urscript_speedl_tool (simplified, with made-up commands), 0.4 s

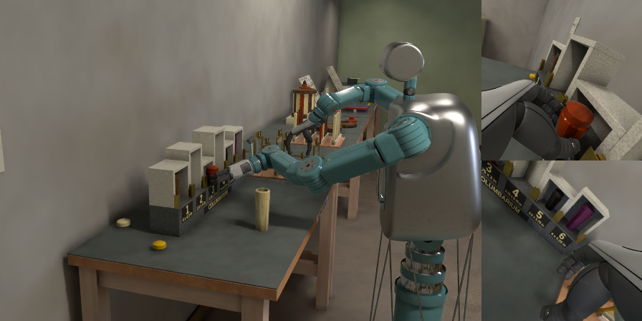R 241 469 2000, 1 100 -1, -94 1 33, 56, tips 15 11 124, 22 82 126, 4 82 125. L -89 503 1731, -86 42 29, 32 0 95, 36, tips 15 -20 124, 21 -72 125, 5 -69 125. Base. Camera 612, 0 25 97, 100 -1 0

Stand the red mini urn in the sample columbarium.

right: speedl(in_tool([0.000, 0.000, 0.000, 0.00, 0.00, 0.00]), a=5)
right: rq_move(106)
right: set_thumb([0.000, 0.000, 0.000])
right: set_index([0.000, 0.000, 0.000])
right: set_middle([0.000, 0.000, 0.000])
left: speedl(in_tool([-0.003, -0.001, 0.013, 0.00, 0.00, 0.00]), a=5)
left: rq_move(201)
left: set_thumb([0.000, 0.000, 0.000])
left: set_index([0.000, 0.000, 0.000])
left: set_middle([0.000, 0.000, 0.000])
set_base([0.000, 0.000, 0.000])
